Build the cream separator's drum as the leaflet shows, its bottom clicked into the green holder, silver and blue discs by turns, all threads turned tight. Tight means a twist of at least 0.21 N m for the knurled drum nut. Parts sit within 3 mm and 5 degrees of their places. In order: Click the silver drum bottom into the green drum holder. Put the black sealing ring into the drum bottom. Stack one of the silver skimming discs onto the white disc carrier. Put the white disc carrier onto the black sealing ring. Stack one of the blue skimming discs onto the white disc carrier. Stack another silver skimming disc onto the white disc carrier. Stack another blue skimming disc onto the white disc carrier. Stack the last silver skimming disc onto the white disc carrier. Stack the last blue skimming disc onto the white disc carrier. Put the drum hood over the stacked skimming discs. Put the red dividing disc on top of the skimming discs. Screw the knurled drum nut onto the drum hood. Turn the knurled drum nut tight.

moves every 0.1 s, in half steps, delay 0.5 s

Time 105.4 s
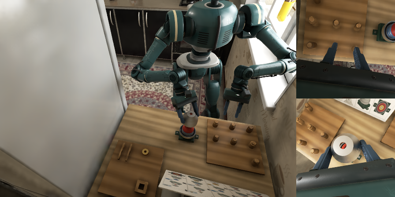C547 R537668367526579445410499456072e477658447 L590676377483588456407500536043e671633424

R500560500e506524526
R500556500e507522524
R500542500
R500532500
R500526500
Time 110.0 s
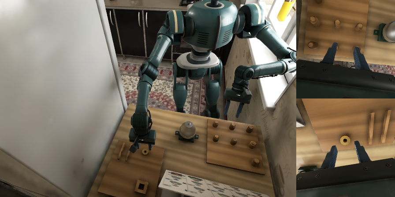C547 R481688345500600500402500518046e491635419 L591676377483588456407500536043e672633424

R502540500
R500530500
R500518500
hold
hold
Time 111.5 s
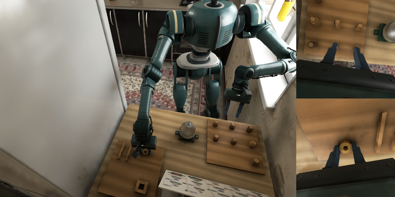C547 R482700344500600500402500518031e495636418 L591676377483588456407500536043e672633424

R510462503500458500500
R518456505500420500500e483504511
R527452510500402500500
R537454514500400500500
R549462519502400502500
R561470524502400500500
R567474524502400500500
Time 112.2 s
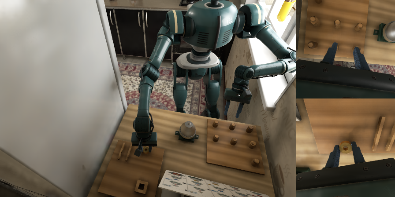C547 R482695345500600500400500506031e492637419 L591676377483588456407500536043e672633424

R569478524500400500500e496508506
R569480524500400500500e500508504
R569480524502400500500
R567478524502400500500
R567478524500400500500
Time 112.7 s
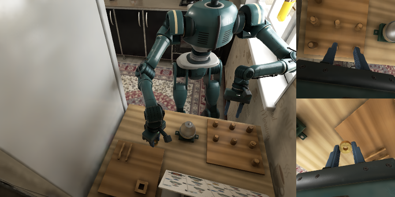C547 R496684349500600500444500417031e487638423 L591676377483588456407500536043e672633424

R569480524500400500500
R569480524500400500500e513496491
R567480524500400500500e509486488
R561482524502400500500e505474486
R553484519502400500500
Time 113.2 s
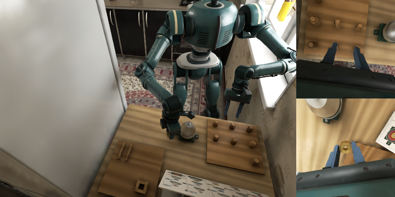C547 R514678356500600500534500406031e486638423 L591676377483588456407500536043e672633424

R547486517500400500500e507474486
R537488514500400500500e503472488
R525490509500406500500e499468490
R514496505500442500500
R504498502500480500500
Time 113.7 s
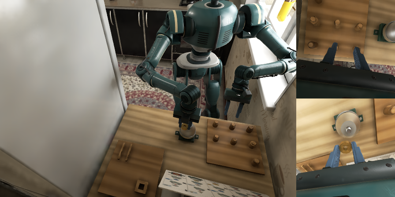C547 R531673362500600500596500472031e488635421 L591676377483588456407500536043e672633424

R500500500
R500500500500500500500
hold
R498500504
R496502508
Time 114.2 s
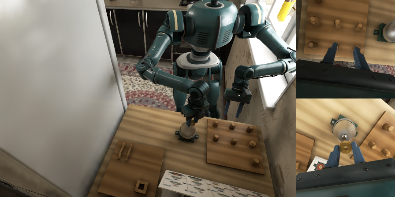C547 R539671364500600500591500542031e488628418 L591676377483588456407500536043e672633424

R493502510502500500500
R495502510
R495502510
R495502510
R496502508502500502500
R498504508
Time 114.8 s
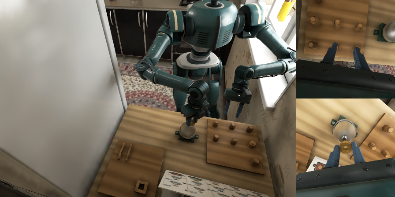C547 R539671365500600500590500544031e488628418 L591676377483588456407500536043e672633424

R500508504
R498510502
R498510500
R500510500
R500510500
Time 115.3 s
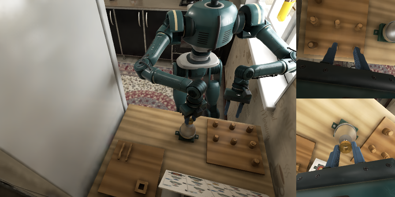C547 R537672367499600501590500544031e486629420 L591676377483588456407500536043e672633424

R500510500
R500510500
R500510500
R500510500
R500500500
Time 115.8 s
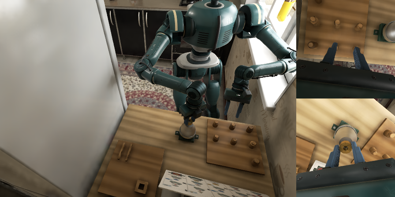C547 R537674368499600502590500544031e486630420 L591676377483588456407500536043e672633424

hold
hold
hold
hold
hold
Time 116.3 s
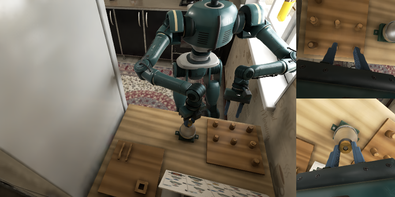C547 R537676368499600501590500544031e486631420 L591676377483588456407500536043e672633424

R500500502500544500500
R502500502500588500500
R502500500500606500500
R502500500500606500500
R502500500500604502500
R502500500500606502500
R502500500500606502500
R500498500500606502500e508518502
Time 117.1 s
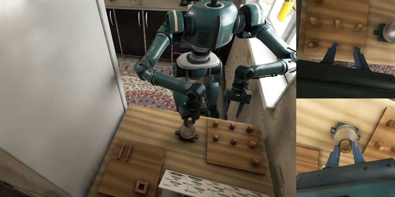C547 R537676368499600502599501513031e486631421 L591676377483588456407500536043e672633424

R500498500500606502500
R500500500500606502500e502498498
R500498500500606502500
R500498500500606500500
R500500500500606500500e498496500
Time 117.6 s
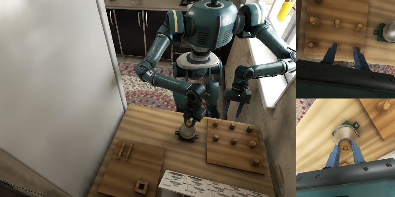C547 R537676368499600501566501425031e487634421 L591676377483588456407500536043e672633424

R500498500500608500500
R500498500500606502500
R500498500500606502500
R500498500500606500500e496492498
R500498500500606502500
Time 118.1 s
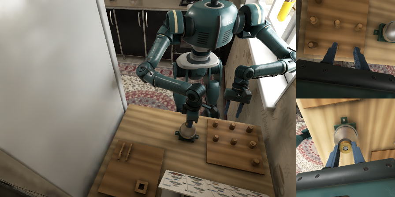C547 R537677368499600501473501404031e488636421 L591676377483588456407500536043e672633424

R500498500500606502500
R500498500500606502500e498496500
R500498500500606502500
R500498500500608502500
R500498500500606502500e502502500
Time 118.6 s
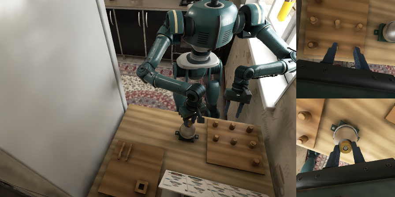C547 R537677368500600502404500470031e488636421 L591676377483588456407500536043e672633424

R500498500500606502500e498492498
R500498500500606502500
R500498500502606502500
R500498500502606502500
R500498500500598502500
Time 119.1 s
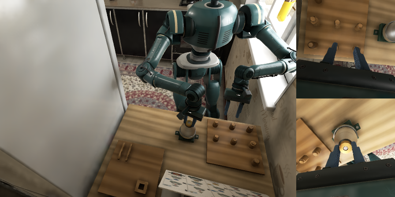C547 R537677368500600501423499564031e488637422 L591676377483588456407500536043e672633424

R500498500500562500500
R500498500500524500500
hold
hold
R500498500500500500510
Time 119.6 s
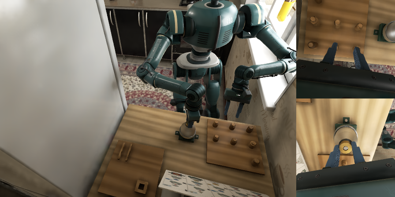C547 R537677368499600501511499599031e488638422 L591676377483588456407500536043e672633424

hold
hold
hold
R500502500500492500500
R500500500500456500500
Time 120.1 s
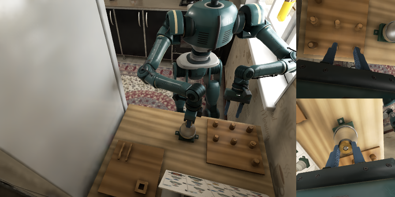C547 R537677368499600501538499592031e489639422 L591676377483588456407500536043e672633424

R500500500500416500500
R500500502502398500500
R500500500502396500500
R500500500500394498500
R500502500500392498500
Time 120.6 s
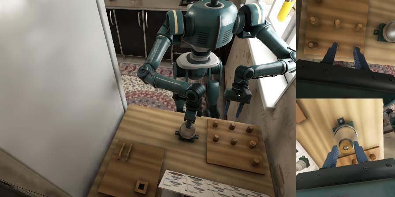C547 R537677368499600501536499593041e489639422 L591676377483588456407500536043e672633424

R500500500500394500500
R500500500500394500500
R500500500500394498500
R500500500500394498500
R500500500500394500500
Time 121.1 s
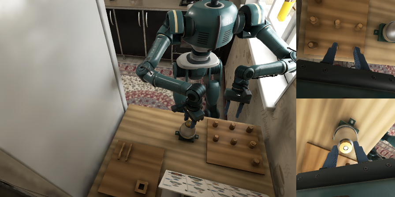C547 R537677368499600501450498587041e487635421 L591676377483588456407500536043e672633424

R502498500500394500500
R500500500500394500500
R500500500500394500500
R500500500502394498500
R500500500502394498500
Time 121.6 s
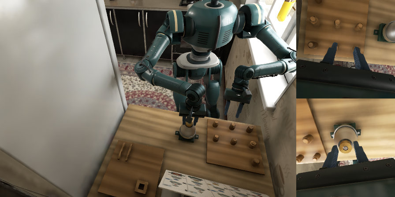C547 R537677368499600501400499506041e486631421 L591676377483588456407500536043e672633424

R500500500500394500500
R502500500500392500500
R502500502500392498500
R500500500500394498500
R498500500500394500500
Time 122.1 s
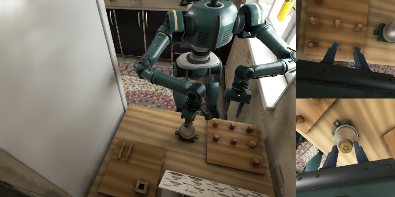C547 R537676368499600501440501420041e485628420 L591676377483588456407500536043e672633424

R500500500500396500500
R500500502502396498500
R500500502502392500500
R498500500500394500500
R500500500500394498500
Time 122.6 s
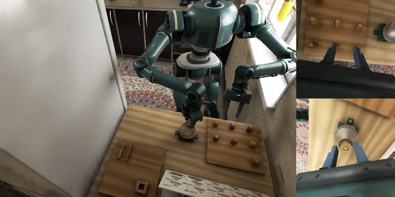C547 R537677368499600501535501406041e484626420 L591676377483588456407500536043e672633424

R500500500500394498500
R500500500500402500500
R500500500500438500500
hold
hold
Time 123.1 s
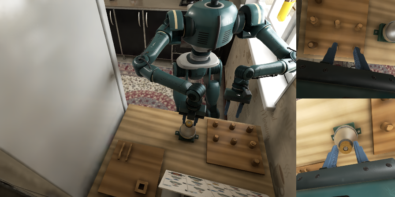C547 R537676368499600501597501478041e484624419 L591676377483588456407500536043e672633424

R498500500500500500480
hold
hold
hold
R502500500500508500500
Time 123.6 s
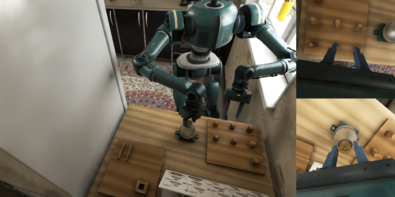C547 R537677368500600501590500544041e484623419 L591676377483588456407500536043e672633424

R502500500500544500500
R502500500500584500500
R502500500500604502500
R502500500500608502500
R500500500500606502500
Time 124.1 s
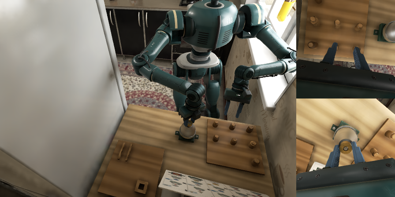C547 R537677368499600501590500544031e483623420 L591676377483588456407500536043e672633424

R500500500500606502500
R500500500500608502500
R500500500500602502500
R500500500500578502500
R500500500502550502500
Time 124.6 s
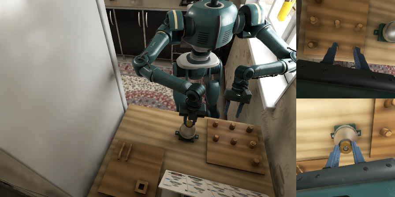C547 R537677368499600501598501482031e484624420 L591676377483588456407500536043e672633424

R500500500502538502500
R498500500500536500500
R498500500500536500500
R498500500502540502500
R498500500502564502500
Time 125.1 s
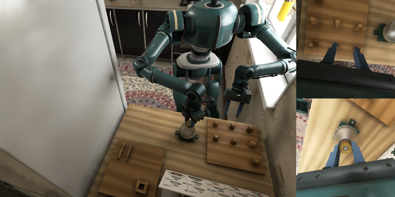C547 R537677368500600501538501407031e484626420 L591676377483588456407500536043e672633424

R498500500500590502500
R498500500500606502500
R498500500500608500500
R498500502500606500500
R498500502500608502500
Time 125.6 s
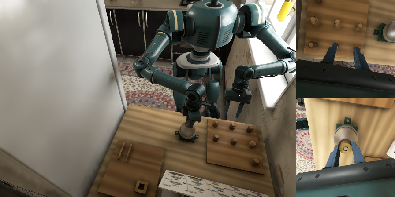C547 R537677368500600501507501400031e485627420 L591676377483588456407500536043e672633424

R498500502502608502500
R500500502502608502500
R500500502500606502500
R500500502500606502500
R500500502500606502500
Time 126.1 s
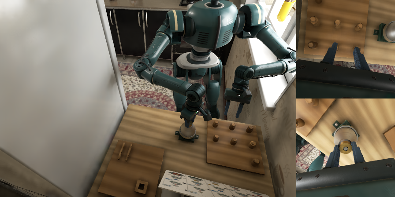C547 R537677368500600501422500438031e485629420 L591676377483588456407500536043e672633424

R500500502500606502500
R500500502500606502500
R502500502502608502500
R502500502502608500500
R502500502500608500500
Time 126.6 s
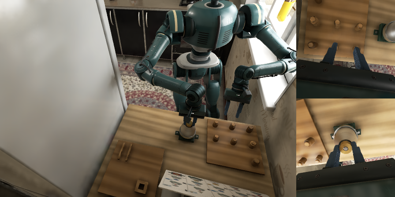C547 R537677368500600501405499533031e486632421 L591676377483588456407500536043e672633424

R502500502500608500500e512522503
R502500500500600500500
R502500500500562500500
R502498500500522500500
hold
